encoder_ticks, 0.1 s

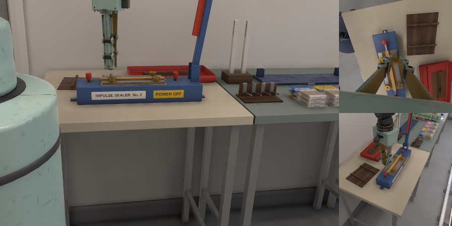R joints 21 42 114 0 25 -94, 683 -258 121, 0 0 -100, 95 -30 0, 23. Torso joints 164. Base. Camera -530 -194 408, 91 -20 -36, -20 -98 4
2292,2522,3341,2043,2331,982,23,164,0,0,2048

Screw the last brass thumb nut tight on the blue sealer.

2293,2522,3342,2046,2328,980,13,164,0,0,2048
